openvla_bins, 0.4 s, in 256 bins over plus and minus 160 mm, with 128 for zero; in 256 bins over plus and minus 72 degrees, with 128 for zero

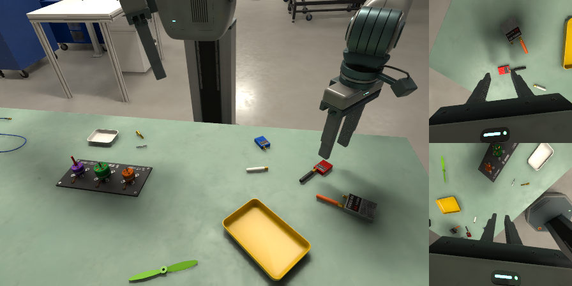R -132 -170 623, 25 80 54, -30 -47 83, 24. L 278 8 607, 5 75 66, -82 40 -40, 58. Camera 481, -5 -77 -64

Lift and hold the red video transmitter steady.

131 130 128 130 135 130 47 127 139 135 128 127 128 115
